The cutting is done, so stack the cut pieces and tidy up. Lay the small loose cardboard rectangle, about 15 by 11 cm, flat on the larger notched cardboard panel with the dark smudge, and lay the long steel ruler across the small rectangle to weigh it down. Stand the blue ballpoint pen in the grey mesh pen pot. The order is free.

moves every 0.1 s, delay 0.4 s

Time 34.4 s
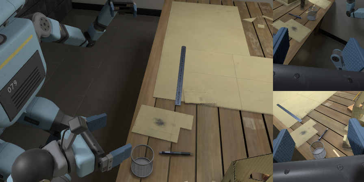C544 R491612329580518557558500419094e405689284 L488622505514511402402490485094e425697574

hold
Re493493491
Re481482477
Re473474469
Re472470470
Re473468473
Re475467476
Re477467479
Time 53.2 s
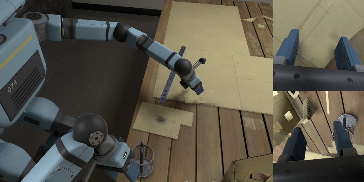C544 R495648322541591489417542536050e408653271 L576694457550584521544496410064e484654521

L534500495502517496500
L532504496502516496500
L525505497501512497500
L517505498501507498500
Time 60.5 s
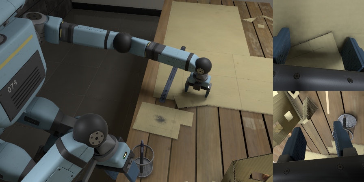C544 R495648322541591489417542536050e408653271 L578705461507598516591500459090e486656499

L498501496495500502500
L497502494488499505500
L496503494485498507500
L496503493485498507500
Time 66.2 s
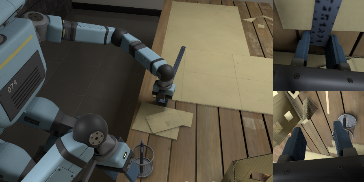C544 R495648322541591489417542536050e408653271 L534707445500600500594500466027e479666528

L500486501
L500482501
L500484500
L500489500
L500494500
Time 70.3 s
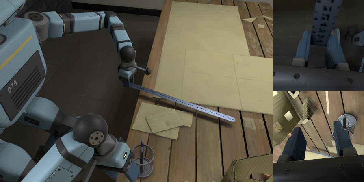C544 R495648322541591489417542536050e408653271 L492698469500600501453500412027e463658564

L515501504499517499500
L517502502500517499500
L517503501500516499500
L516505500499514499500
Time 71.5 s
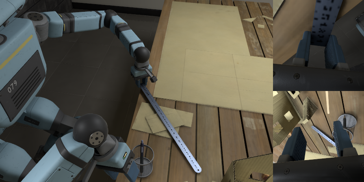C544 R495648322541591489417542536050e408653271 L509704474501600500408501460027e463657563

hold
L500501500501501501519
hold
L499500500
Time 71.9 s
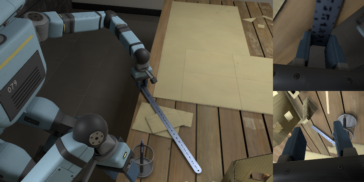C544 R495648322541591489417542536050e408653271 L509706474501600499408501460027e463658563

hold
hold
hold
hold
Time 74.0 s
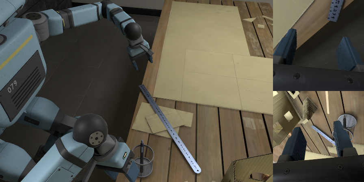C544 R495648322541591489417542536050e408653271 L511671477530595495412526461070e460645570

hold
hold
hold
hold
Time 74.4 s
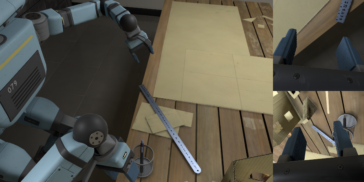C544 R495648322541591489417542536050e408653271 L512663478541591493415535460070e458642573

hold
hold
hold
hold
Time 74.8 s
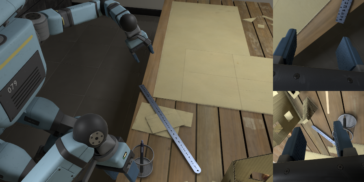C544 R495648322541591489417542536050e408653271 L512662478541591493415535460070e458642573

hold
hold
hold
hold
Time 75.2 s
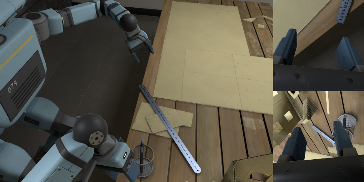C544 R495648322541591489417542536050e408653271 L512663478541591493415535460070e458642573

done
